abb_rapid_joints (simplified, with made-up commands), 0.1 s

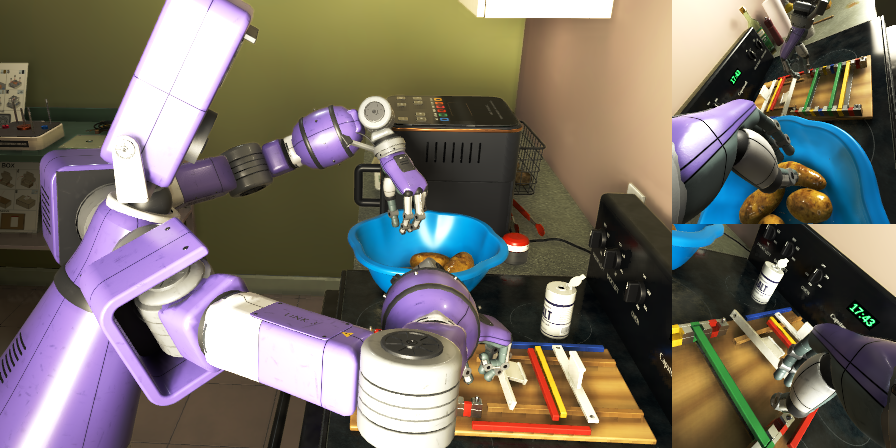R joints 134 73 -118 127 48 -63 78, 490 -280 64, 7 2 -100, 98 -19 6, 16, tips 14 31 124, 24 63 126, 6 62 125, -10 40 66. L joints 108 21 -55 61 96 -90 -48, 590 53 171, 0 0 -100, -4 100 0, 17, tips 15 -31 125, 24 -63 126, 6 -63 126, -10 -40 66. Torso joints 436. Base. Camera -136 -852 693, 49 77 -41, 84 -54 0
T_ROB_R: MoveAbsJ [133.8,73.3,-117.6,126.8,48.3,-63.2,77.6], v10, fine, tool0;
T_ROB_R: g_MoveTo 16.2;
T_ROB_R: Set_thumb [14.5,31.2,124.3];
T_ROB_R: Set_index [23.5,62.5,125.6];
T_ROB_R: Set_middle [6.1,62.3,125.4];
T_ROB_R: Set_ring [-10.1,40.3,65.7];
T_ROB_L: MoveAbsJ [107.6,21.1,-54.8,61.5,96.1,-90.3,-48.1], v10, fine, tool0;
T_ROB_L: g_MoveTo 17.2;
T_ROB_L: Set_thumb [15.3,-30.9,124.6];
T_ROB_L: Set_index [23.9,-62.9,125.5];
T_ROB_L: Set_middle [5.8,-63.3,125.7];
T_ROB_L: Set_ring [-10.1,-40.1,66.1];
Set_torso [435.5];
Set_base [0.0,0.0,0.0];

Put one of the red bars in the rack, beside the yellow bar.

T_ROB_R: MoveAbsJ [134.9,79.5,-119.1,120.0,59.3,-48.6,49.1], v300, fine, tool0;
T_ROB_R: g_MoveTo 16.0;
T_ROB_R: Set_thumb [14.7,31.4,124.3];
T_ROB_R: Set_index [23.5,62.0,125.6];
T_ROB_R: Set_middle [6.0,62.4,125.4];
T_ROB_R: Set_ring [-10.1,40.4,65.1];
T_ROB_L: MoveAbsJ [106.9,21.0,-55.0,61.2,96.0,-89.9,-48.5], v40, fine, tool0;
T_ROB_L: g_MoveTo 17.7;
T_ROB_L: Set_thumb [15.5,-30.6,124.6];
T_ROB_L: Set_index [23.5,-63.3,126.0];
T_ROB_L: Set_middle [5.8,-63.5,125.8];
T_ROB_L: Set_ring [-10.1,-40.0,66.2];
Set_torso [439.1];
Set_base [0.0,0.1,0.0];
